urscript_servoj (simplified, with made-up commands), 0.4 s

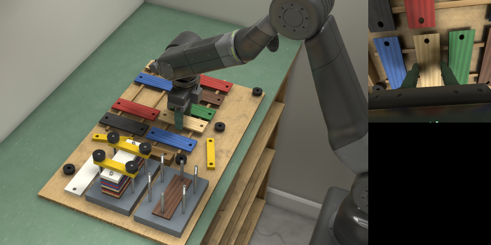R joints 4 42 80 0 58 -5, 583 -106 37, 0 0 -100, 1 -100 0, 44. Torso joints 412. Base. Camera 153 911 1008, 29 -69 -66, -91 -41 3
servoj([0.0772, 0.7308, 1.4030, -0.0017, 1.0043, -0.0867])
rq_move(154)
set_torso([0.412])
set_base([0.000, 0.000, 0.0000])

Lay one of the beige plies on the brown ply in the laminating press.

servoj([-0.0270, 0.5961, 1.4329, 0.0002, 1.1098, -0.3174])
rq_move(179)
set_base([0.000, 0.000, 0.0005])
